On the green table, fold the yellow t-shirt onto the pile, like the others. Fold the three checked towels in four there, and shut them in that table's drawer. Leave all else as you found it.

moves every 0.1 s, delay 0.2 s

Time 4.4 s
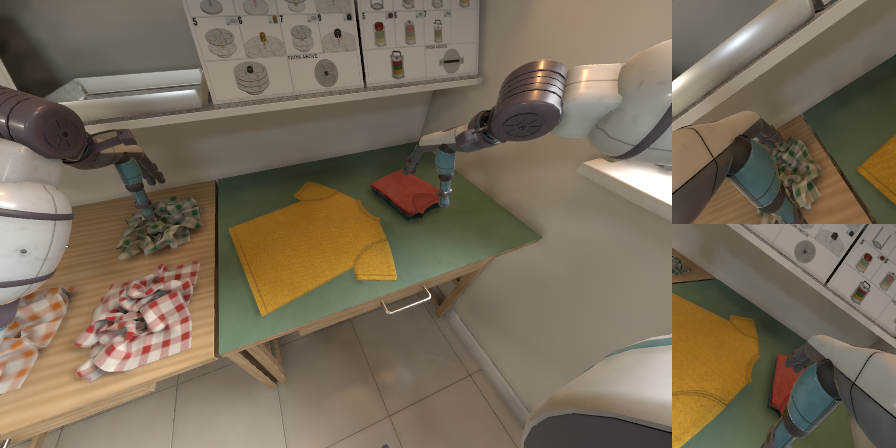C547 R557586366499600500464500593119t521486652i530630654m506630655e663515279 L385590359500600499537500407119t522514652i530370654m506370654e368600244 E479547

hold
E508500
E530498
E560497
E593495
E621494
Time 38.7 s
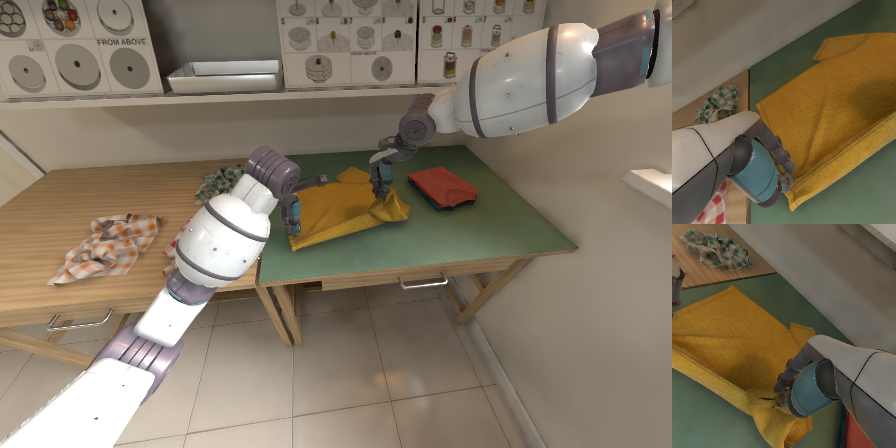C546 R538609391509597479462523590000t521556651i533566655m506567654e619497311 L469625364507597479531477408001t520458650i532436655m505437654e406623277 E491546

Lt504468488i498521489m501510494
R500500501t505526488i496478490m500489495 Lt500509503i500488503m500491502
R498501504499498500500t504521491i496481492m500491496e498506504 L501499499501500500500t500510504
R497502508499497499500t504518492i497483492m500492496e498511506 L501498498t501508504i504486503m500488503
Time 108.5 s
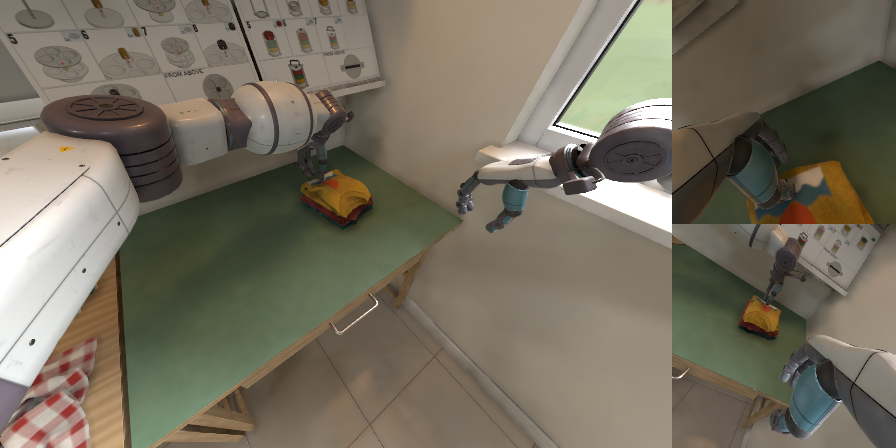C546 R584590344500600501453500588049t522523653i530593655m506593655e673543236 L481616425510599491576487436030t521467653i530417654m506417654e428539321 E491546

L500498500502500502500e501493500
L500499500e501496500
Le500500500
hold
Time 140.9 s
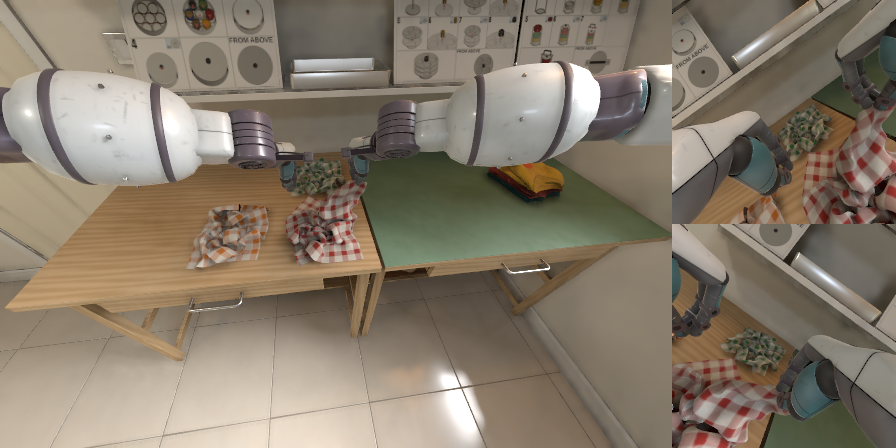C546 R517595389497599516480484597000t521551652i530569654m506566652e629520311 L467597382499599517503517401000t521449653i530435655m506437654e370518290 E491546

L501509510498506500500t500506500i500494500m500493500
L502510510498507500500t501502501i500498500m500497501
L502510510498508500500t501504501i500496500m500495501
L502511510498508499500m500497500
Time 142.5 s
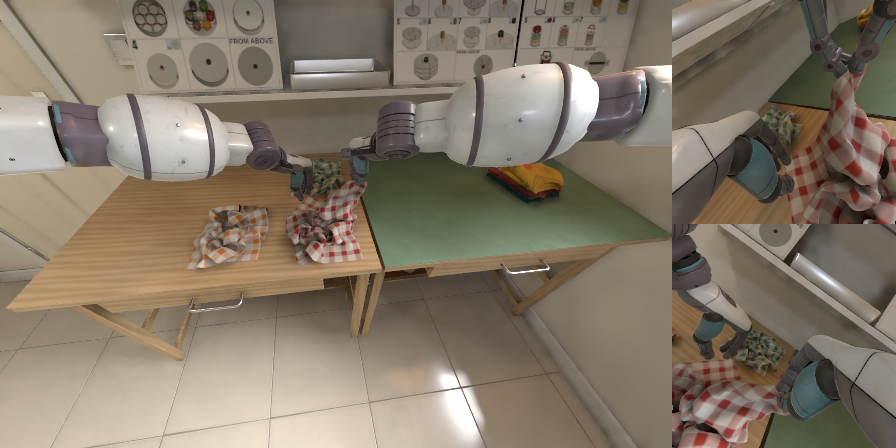C546 R517595390497599516480484597000t521552652i530569654m506566652e629520311 L473618399501600503459503409017t521460653i530423655m506423655e381525301 E491546

L505516508499503500500t500509500i500491500m500491500
L503514509500502500500
L503511509
L502510509
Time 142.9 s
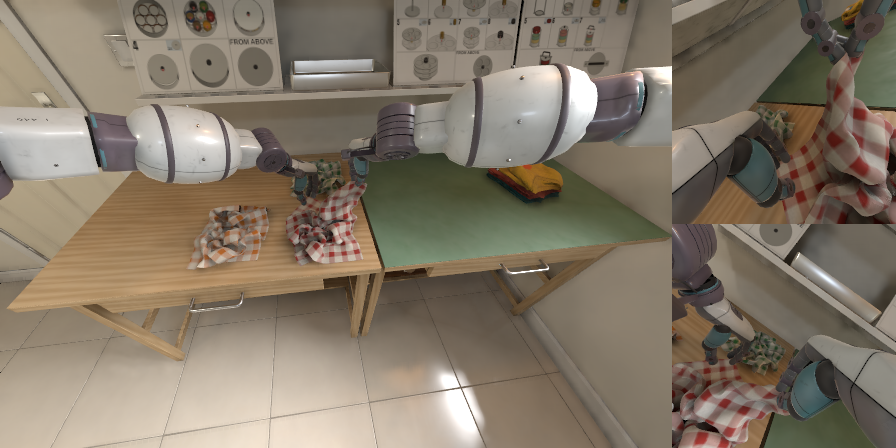C546 R517596390497599516480484597000t521551652i530569654m506566652e629521312 L475626403500600500451500413029t521467653i530417655m506417655e387530305 E491546

L502509508
L501508508
L501505505
hold
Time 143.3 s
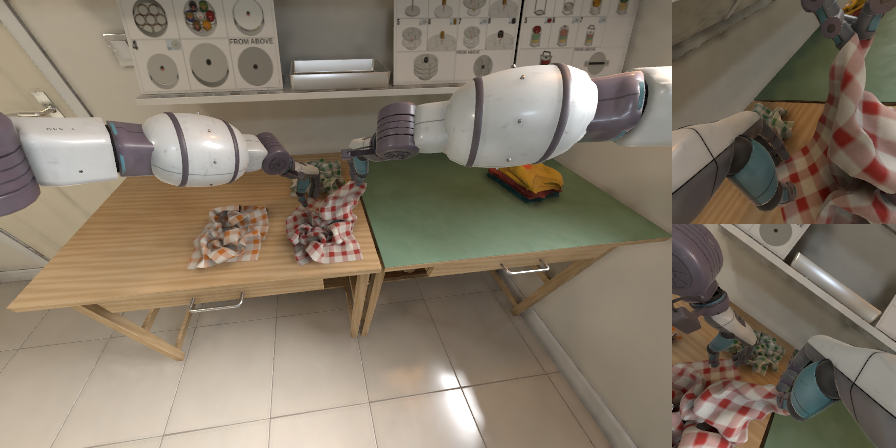C546 R517596390497599516480484597000t521551652i530569654m506566652e629521312 L476630407500600500450500413037t521471653i530413655m506413655e390534307 E491546

hold
hold
hold
L500500501
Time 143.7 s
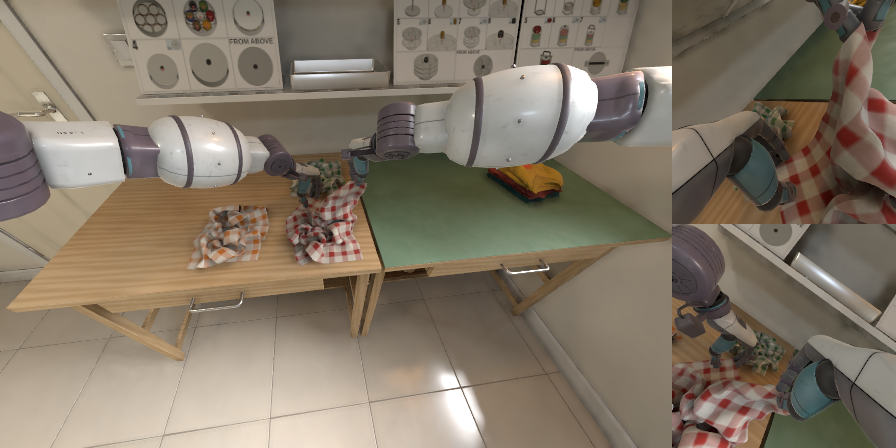C546 R517596390497599516480484597000t521551652i530569654m506566652e629521312 L477632408500600500451500413037t521471653i530413655m506413655e391536307 E491546

L500501501
L500503500
L500504500
L500503500
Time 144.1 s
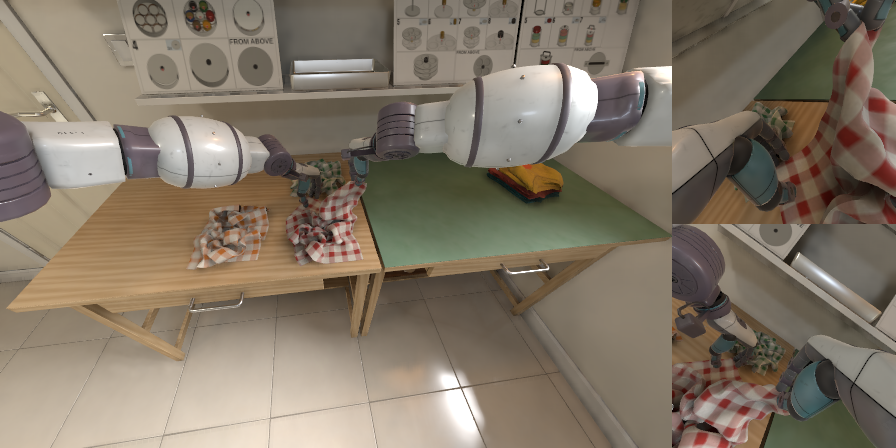C546 R517596390497599516480484597000t521551652i530569654m506566652e629521312 L477632408500600500451500413037t521471653i530413655m506413655e391536308 E491546

L500503500
L500504500i499500500
hold
Lt501501500i499499500m500499500
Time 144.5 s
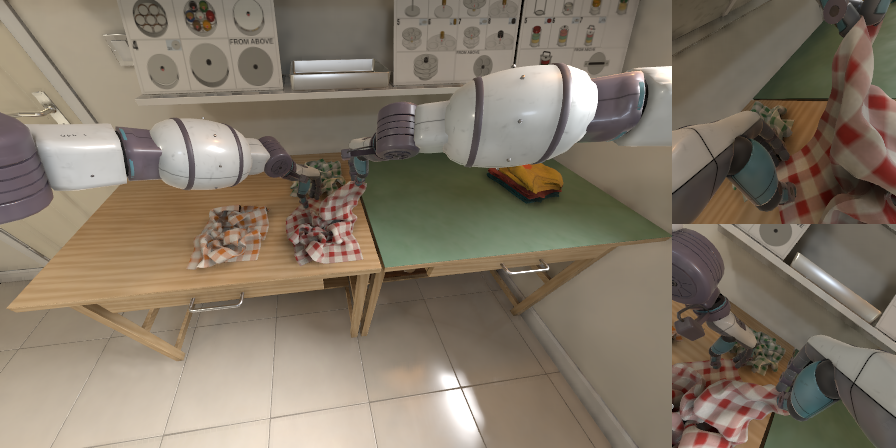C546 R517596390497599516480484597000t521551652i530569654m506566652e629521312 L477633409500600500451500413037t521471653i530413655m506413654e391537308 E491546

Li500499500
Lt501499500i500501500m500501500
L499504499t501497500
L499504498t501491498i500506499m500503499
L499504497t502485497i500509498m500505499
L499503498t502484497i500510498m500505499
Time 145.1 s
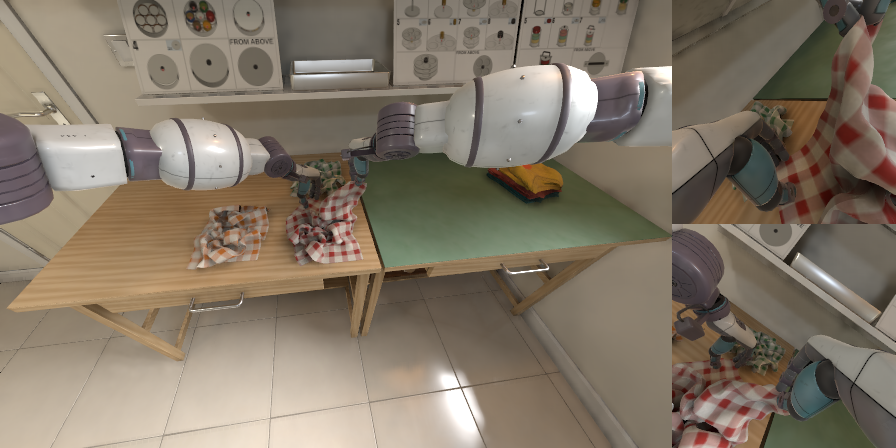C546 R517596390497599516480484597000t521552652i530569654m506566652e629521312 L476633408500600500451500413036t521470653i530414654m506414654e391537308 E491546

L499503498
L498503498t500493498i500505499m500504499
L498503497t500495499i500504500m500504500
L498503497
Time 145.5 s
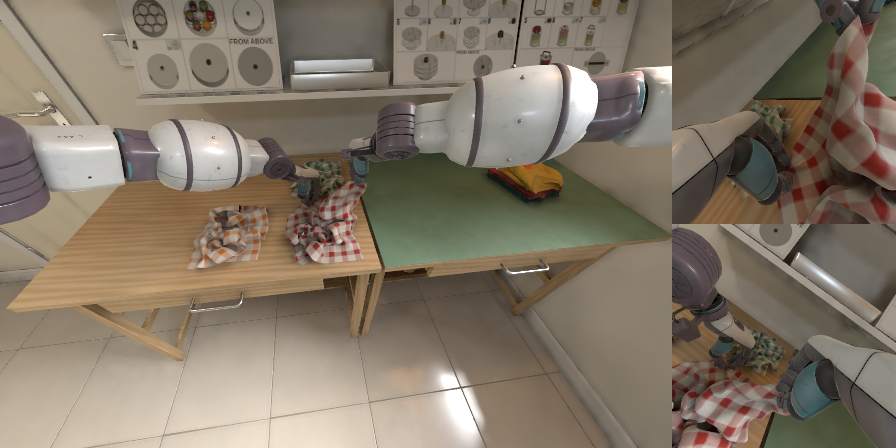C546 R517596390497599516480484597000t521551652i530569654m506566652e629521312 L476633407500600500450501413012t523454650i529424652m506419653e390537307 E491546

L498503497t500497500i500503500m500503500
L498504498t500497500i500504499m500503500
L498504498t500497500i500504499m500503500
L498504497t500497499m500503500
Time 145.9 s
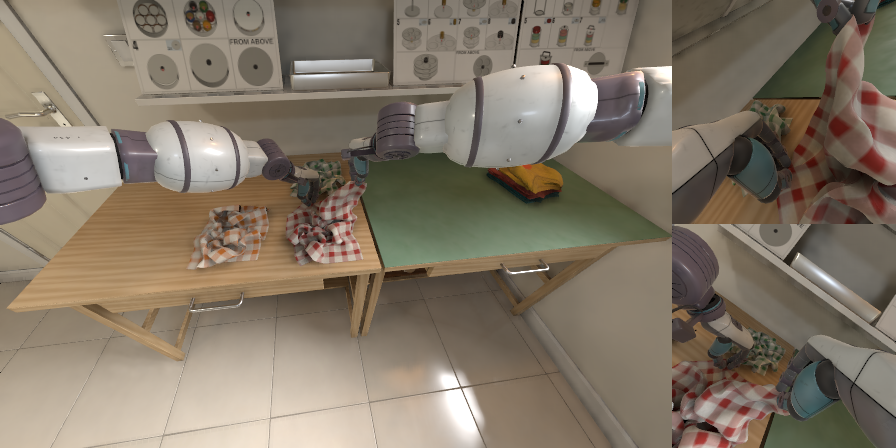C546 R517596390497599516480484597000t521552652i530569654m506566652e629521312 L476634407501600501450501413004t523450649i529428652m506423653e389537307 E491546

L498504497t500496499i500503500m500503500
L497504497i500503500
hold
L498504497t500497499i500503499m500502500
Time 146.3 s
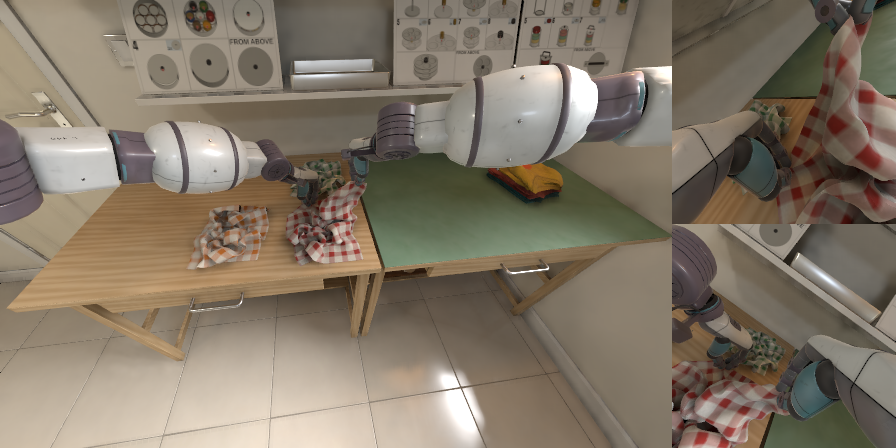C546 R517596390497599516480484597000t521552652i530569654m506566652e629521312 L475634406501600501451501413000t523448649i529430652m506427652e388537306 E491546

Li500503499
Lt500497499
L499504499
Lt500497500m500501501
L499505500i500503500
Lt500496499m500501500
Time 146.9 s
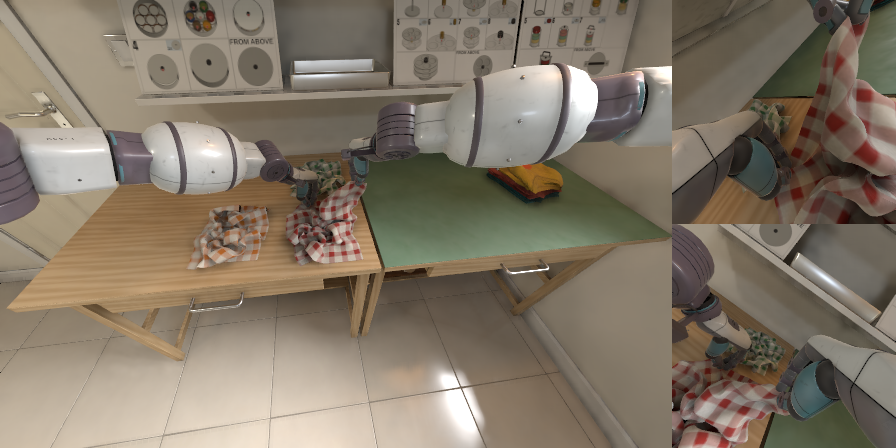C546 R517596390497599516480484597000t521552652i530569654m506566652e629521312 L475634405501600501451501413000t523447649i530432652m506430652e388537306 E491546

L499505499t501495498i500504499m500501500
Lt501494498i500504499m500502500
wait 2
Li500504499
L499505499i500505499
R500500500 L499499497500498501500t501494499
L499493495500496500500t501493498m500501500
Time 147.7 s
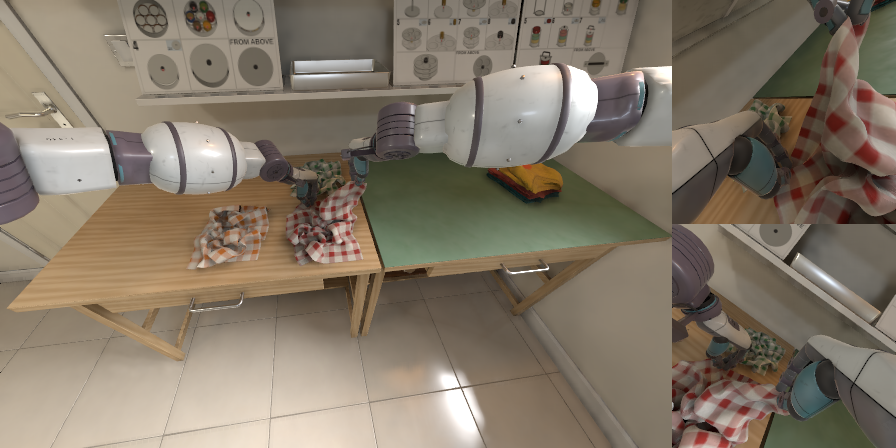C546 R517596390497599516480484597000t521552652i530569654m506566652e629521312 L475634405501600501451501413000t522447650i530433652m506432652e387537306 E491546

R501499499 L498486494501495500500i499506498
R501498499501500501500 L498482493501495500500t502493498m500502500
R502498498 L498481492501494500500
R502499498501500500500 L498482492501494499500t502493498i500507498
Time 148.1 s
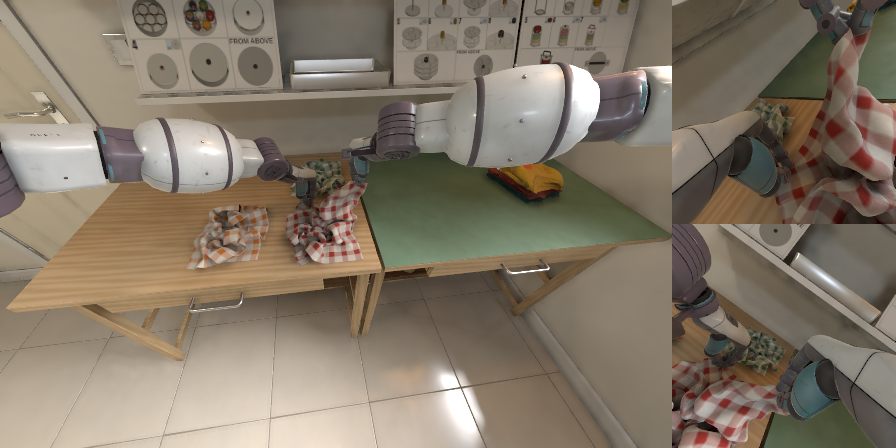C546 R518596389497599516480484597000t521552652i530569654m506566652e629521311 L474630403500600502456502410000t521446650i530433653m506433652e386535304 E491546

R501499499 L496482491502493499500i500508497e491488493
R500499499 L495485492502494500500t500506503i500499501m500499502e491490493
L498491495501497500500t500504503i500502501m500502502
Lt500502502
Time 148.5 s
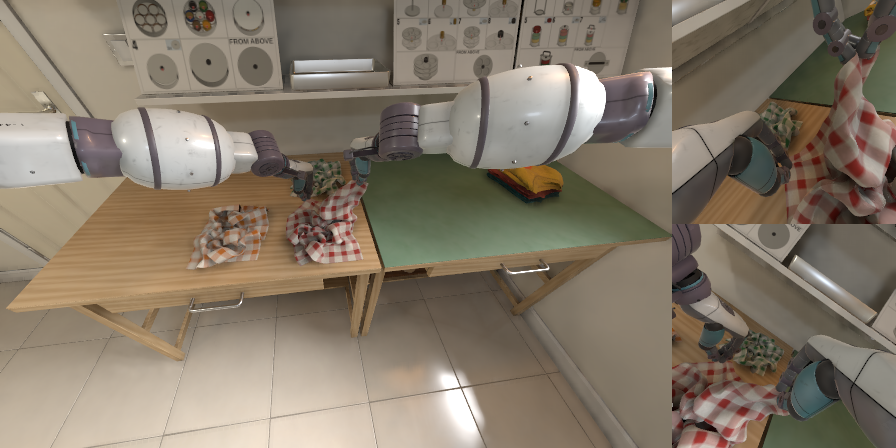C546 R518595389496598517480482596000t521552652i530569654m506566652e630521310 L473621399501600505465505406000t521446650i530433654m506434653e381530301 E491546

R500499501 Lt501501501i500501500m500501500
L500501501t501493498i500505498m500503499
L500500500t502486496i500509497m500504498
Lt502484494i500511496m500505497
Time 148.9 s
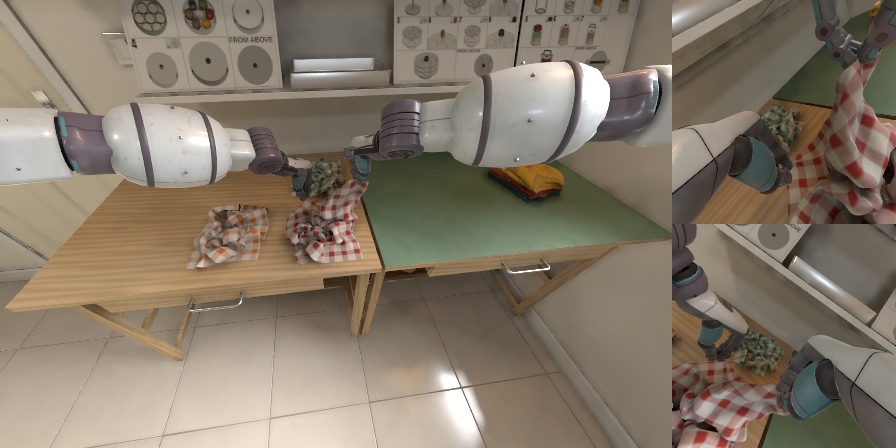C546 R518594388496598517480482596000t521552652i530569654m506566652e630520310 L472619398501600505466505406000t521450653i530433655m506435654e380529300 E491546

Lt502489496i499508497m500503498
L501500501500499500500t501495498i499504498m500500499
L502500502500498500500t501501500i500501500m500497501
L503501502499497500500t500508500i501495500m500492501
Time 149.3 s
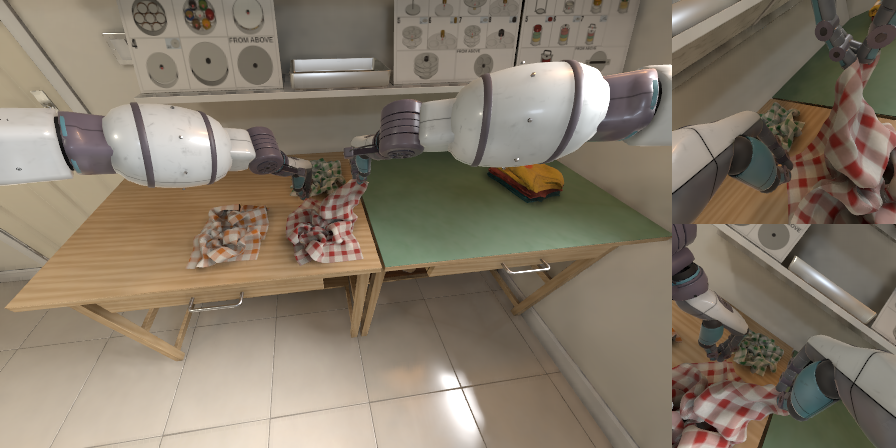C546 R518594388497598517480482596000t521552652i530569654m506566652e630520310 L473619399501600505466505406000t521447652i530434655m506437653e380529300 E491546

L503502502499497500500t500506500i501497500m500496501
L503502502500497500500t500507500i500494500m500494501
L504502502500497500500i500497500m500498500
L504503502499498500500t501505500i499495500m500495500
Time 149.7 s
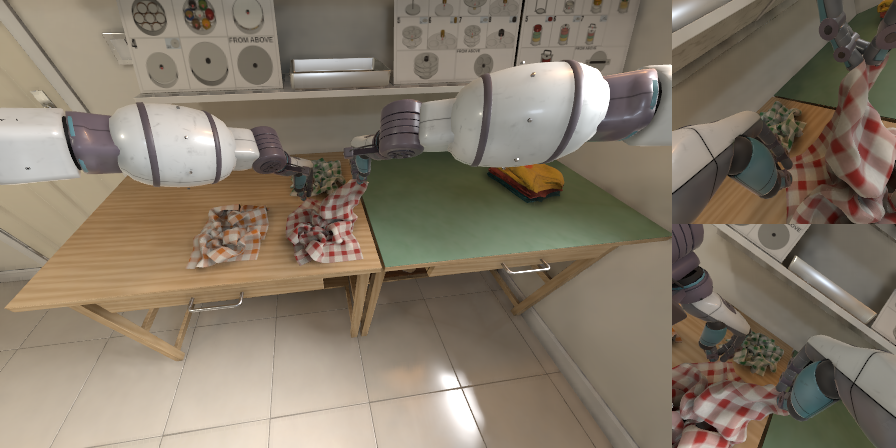C546 R518594388497598517480482596000t521552652i530569654m506566652e630520310 L473620399501600504470504405001t521453652i531431654m506431654e381529301 E491546

L503504502499498500500t501502501i499498500m500497500
L502504502500497500500t501505500i499495500m500494500
L503505502500497500500t500502500i500498500m500497500
L503506503500497500500t500505500i500495500m500495500
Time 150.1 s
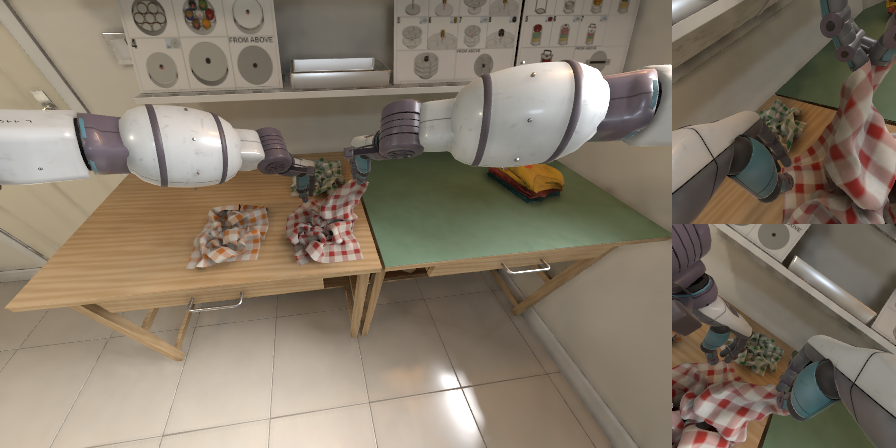C546 R518594388497598517480482596000t521552652i530569654m506566652e630520310 L475621400501600503474503403011t521458653i530426655m506427654e383530302 E491546

L503506503t500502500i500498500m500498500
L502507503500498500500t500505500i500496500m500496500
L502509502500498500500t500502500i500498500m500498500
L502510502500498501500t500505500i500495500m500495500e505502503
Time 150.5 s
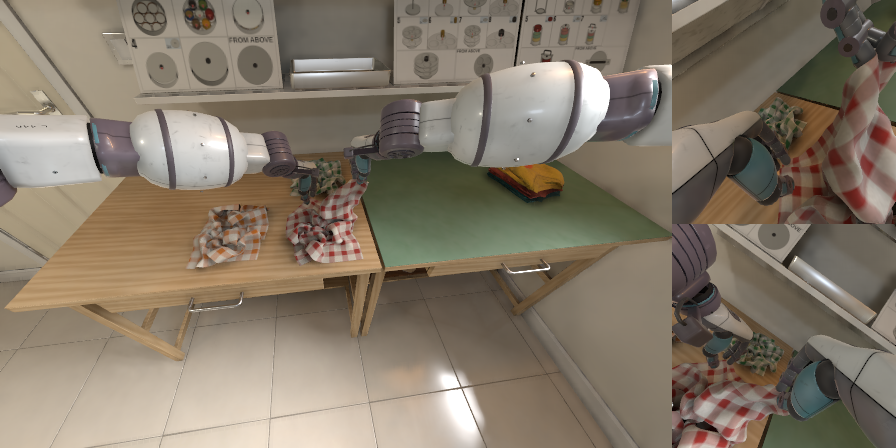C546 R518594388497598517480482596000t521552652i530569654m506566652e630520310 L476623401501600503478503403019t521461653i530422654m505422654e385532304 E491546

L501509501t500507500i500493500m500493500
L500507501t500510500i500490500m500490500
L500507500t500511500i500489500m500489500
L500506500t500509500i500491500m500491500
